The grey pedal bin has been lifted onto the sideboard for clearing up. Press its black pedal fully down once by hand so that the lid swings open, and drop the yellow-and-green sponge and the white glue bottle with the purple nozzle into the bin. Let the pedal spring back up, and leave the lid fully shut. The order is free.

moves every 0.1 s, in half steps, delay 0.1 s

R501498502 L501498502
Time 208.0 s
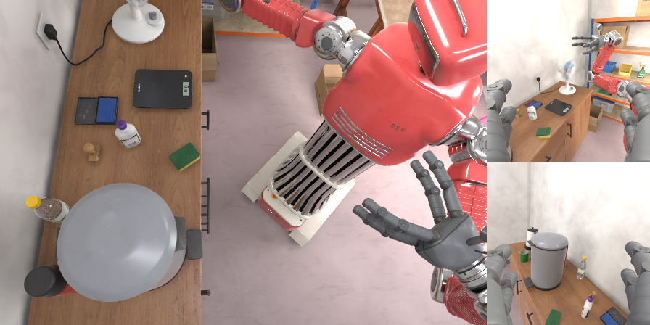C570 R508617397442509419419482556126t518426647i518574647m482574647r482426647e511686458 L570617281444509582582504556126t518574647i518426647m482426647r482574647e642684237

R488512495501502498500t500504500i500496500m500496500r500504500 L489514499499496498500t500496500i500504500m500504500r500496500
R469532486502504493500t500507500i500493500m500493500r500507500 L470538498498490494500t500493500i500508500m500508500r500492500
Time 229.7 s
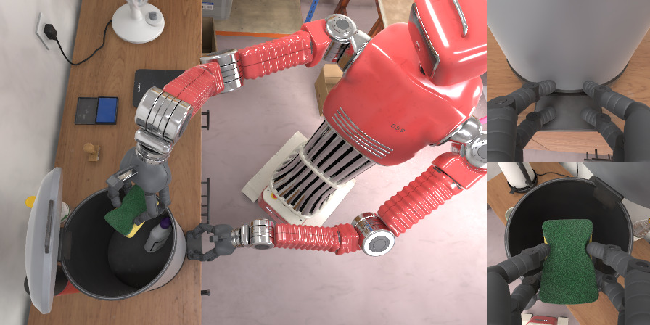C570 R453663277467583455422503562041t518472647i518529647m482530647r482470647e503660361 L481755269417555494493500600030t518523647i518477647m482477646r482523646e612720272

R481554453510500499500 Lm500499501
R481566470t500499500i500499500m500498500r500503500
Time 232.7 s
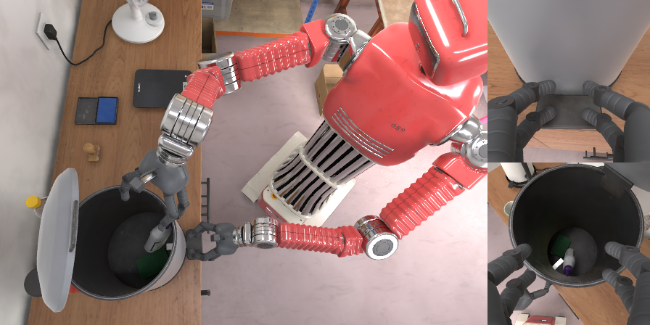C570 R463667283463581454422500562088t518448647i518552647m482552647r482448647e498671369 L483747269417556494493500600030t518523647i518477647m482476647r482524647e613718270

R565500574489500507500t500489500i500511500m500511500r500489500e474528588 L585444506r500499500
R562500568491498506500t500489500i500511500m500511500r500489500e479510582 L600458510
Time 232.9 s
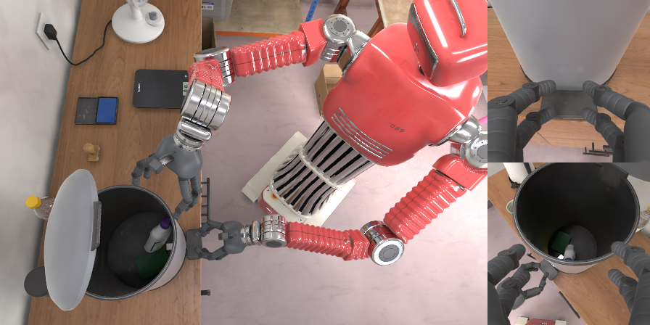C570 R471667292460577450422500563106t518439647i518561647m482561647r482439647e494677382 L493739269417556493492500600030t518523647i518477647m482477647r482523647e622720263

R550500555493498504500t500491500i500511500m500511500r500489500e485504568 L600468510t500503500i500497500m500497500r500503500
R535502538494500502500t500491500i500509500m500510500r500491500 L594476510t500507500i500493500m500493500r500506500
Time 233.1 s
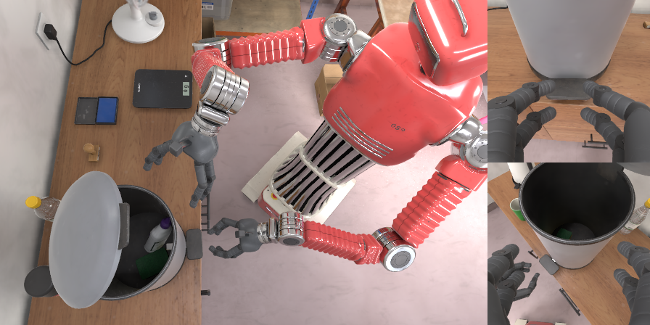C570 R475667297458575448422499562118t518433647i518567647m482567647r482433647e493677387 L501737270417556493492500600030t518523647i518477647m482477647r482523647e626722261

R521500523 L579476508t500509500i500490500m500490500r500509500
R511498511500500500500i500502500m500502500r500498500 L560484509t500510500i500489500m500489500r500511500
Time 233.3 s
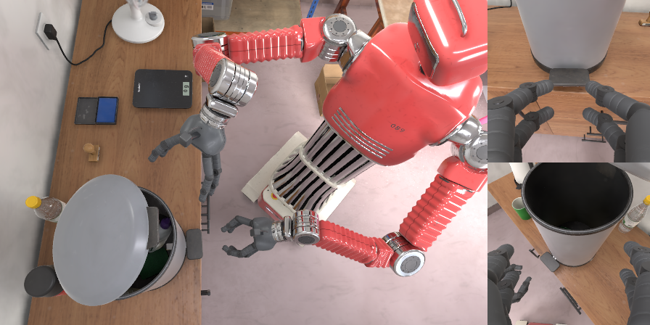C570 R479667301458573446422500562126t519426647i518574647m482574647r482427647e492678393 L512734271417556493492500600043t518530647i518471647m482471647r482529647e637724257

L535490505t500511500i500489500m500489500r500512500
L515496502t500511500i500489500m500489500r500512500
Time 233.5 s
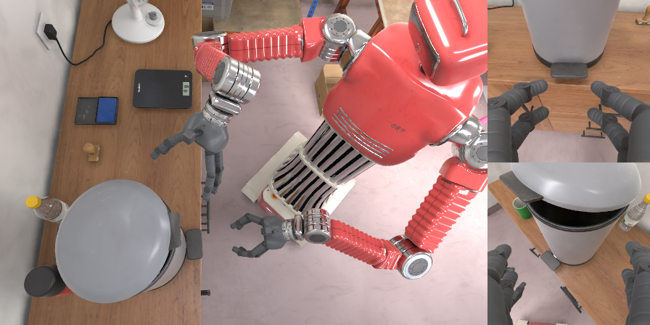C570 R479667301458573447422500562126t519426647i518574647m482574647r482426647e492678393 L516733271417556494492500600056t518536647i518464647m482464647r482536647e641724255

L504496501t500511500i500488500m500489500r500512500
Lt500511500i500488500m500488500r500511500
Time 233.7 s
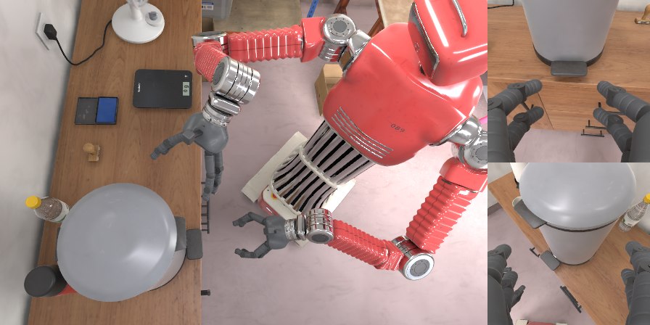C570 R479667301458573447422500562126t519426647i518574647m482574647r482426647e492678393 L517733271417556494492500600070t518543647i518457647m482458647r482543647e641724255

Lt500511499i500488499m500488499r500511499
Lt500511499i500489499m500488499r500511499
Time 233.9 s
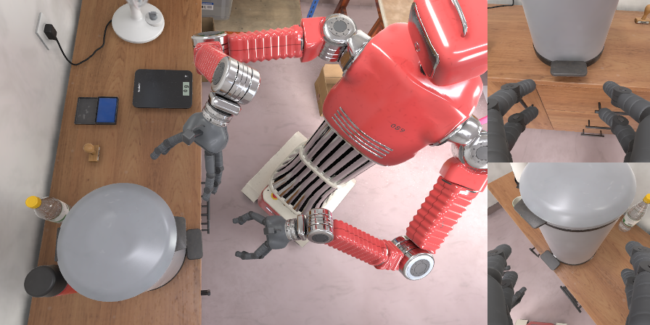C570 R479667301458573447422500562126t519426647i518574647m482574647r482426647e492678393 L517732271417556494493500600085t518551647i518450647m482450647r482550647e641724255

Lt500510500i500489500m500489500r500512500
R503496503 L498496501t500511500i500489500m500489500r500512500
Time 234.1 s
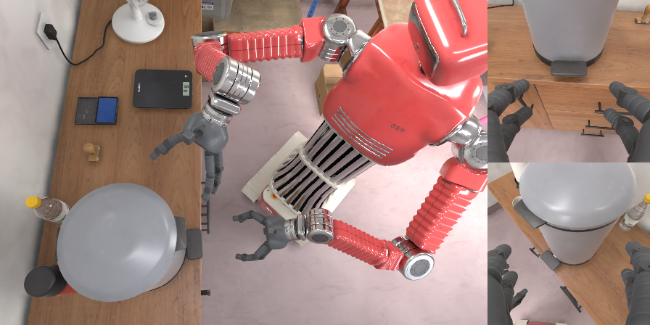C570 R479667301458573447422500562126t519426647i518574647m482574647r482426647e492678393 L517733271417556494493500600099t518558647i518443647m482443647r482557647e641724255

Lt500512500i500489500m500489500r500511500
Lt500510500i500489500m500489500r500511500
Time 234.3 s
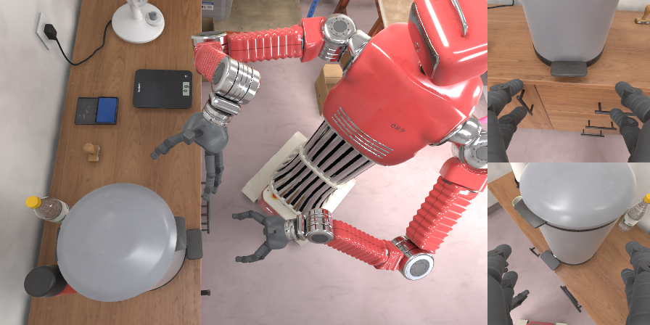C570 R479667301458573447422500562126t519426647i518574647m482574647r482426647e492678393 L516732271417556494493500600113t518566647i518436647m482436647r482564647e641724255

Lt500508500i500490500m500490500r500510500
hold
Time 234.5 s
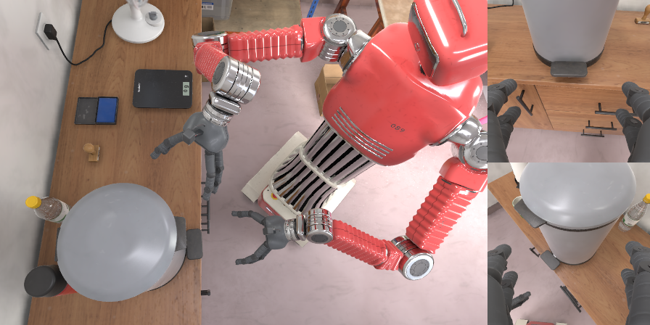C570 R479667301458573447422500562126t519426647i518574647m482574647r482426647e492678393 L516732271417556494493500600124t518571647i518430647m482430647r482570647e641724255

Lt500502500r500502500
hold
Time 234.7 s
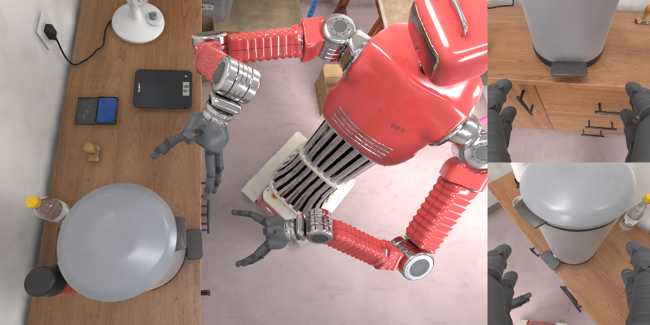C570 R479667301458573447422500562126t519426647i518574647m482574647r482426647e492678393 L516732271417556494493500600126t518574647i518426647m482426647r482574647e641724255

hold
hold
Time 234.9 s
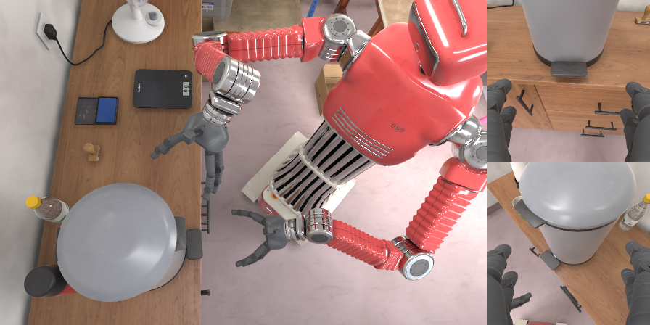C570 R479667301458573447422500562126t519426647i518574647m482574647r482426647e492678393 L516732271417556494493500600126t518574647i518426647m482426647r482574647e641724255

hold
hold
